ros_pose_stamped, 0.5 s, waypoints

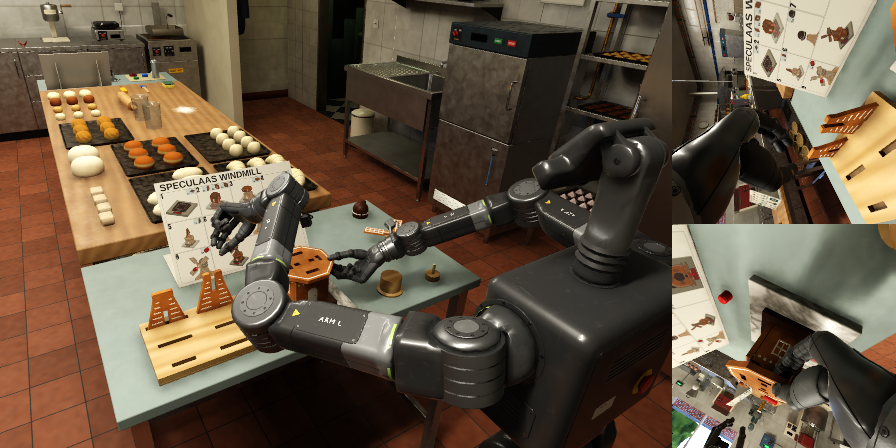R 597 84 131, 34 92 18, 9 15 -98, 5, tips 14 35 125, 23 55 125, 7 55 125, -10 43 56, -22 41 51. L 638 363 236, 0 68 -73, -100 -1 -1, 23, tips 15 -28 124, 23 -66 126, 7 -66 126, -10 -40 66, -21 -39 59. Base. Camera -276 630 812, 74 -47 -48, -52 -85 4
right_pose: {position: {x: 0.5968, y: 0.0841, z: 0.1306}, orientation: {x: -0.634, y: 0.102, z: -0.148, w: 0.752}}
right_gripper: {position: 0.0051}
right_thumb: {thumb_x: 0.0144, thumb_y: 0.0347, thumb_z: 0.1248}
right_index: {index_x: 0.0230, index_y: 0.0550, index_z: 0.1252}
right_middle: {middle_x: 0.0069, middle_y: 0.0545, middle_z: 0.1250}
right_ring: {ring_x: -0.0099, ring_y: 0.0427, ring_z: 0.0561}
right_little: {little_x: -0.0218, little_y: 0.0413, little_z: 0.0509}
left_pose: {position: {x: 0.6380, y: 0.3629, z: 0.2363}, orientation: {x: -0.662, y: 0.653, z: 0.259, w: 0.261}}
left_gripper: {position: 0.0225}
left_thumb: {thumb_x: 0.0148, thumb_y: -0.0282, thumb_z: 0.1242}
left_index: {index_x: 0.0234, index_y: -0.0659, index_z: 0.1256}
left_middle: {middle_x: 0.0067, middle_y: -0.0656, middle_z: 0.1257}
left_ring: {ring_x: -0.0100, ring_y: -0.0400, ring_z: 0.0660}
left_little: {little_x: -0.0212, little_y: -0.0386, little_z: 0.0595}
base: {forward: 0.0000, left: 0.0000, turn_left: 0.000}

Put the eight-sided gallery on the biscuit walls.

right_pose: {position: {x: 0.5970, y: 0.0834, z: 0.1208}, orientation: {x: -0.644, y: 0.118, z: -0.145, w: 0.742}}
right_gripper: {position: 0.0000}
right_thumb: {thumb_x: 0.0147, thumb_y: 0.0535, thumb_z: 0.1179}
right_index: {index_x: 0.0221, index_y: 0.0501, index_z: 0.1235}
right_middle: {middle_x: 0.0054, middle_y: 0.0458, middle_z: 0.1215}
right_ring: {ring_x: -0.0101, ring_y: 0.0421, ring_z: 0.0559}
right_little: {little_x: -0.0211, little_y: 0.0405, little_z: 0.0516}
left_pose: {position: {x: 0.6377, y: 0.3633, z: 0.2364}, orientation: {x: -0.662, y: 0.653, z: 0.259, w: 0.261}}
left_gripper: {position: 0.0227}
left_thumb: {thumb_x: 0.0148, thumb_y: -0.0275, thumb_z: 0.1242}
left_index: {index_x: 0.0234, index_y: -0.0657, index_z: 0.1256}
left_ring: {ring_x: -0.0101, ring_y: -0.0399, ring_z: 0.0660}
left_little: {little_x: -0.0209, little_y: -0.0387, little_z: 0.0596}
base: {forward: 0.0000, left: 0.0001, turn_left: 0.000}
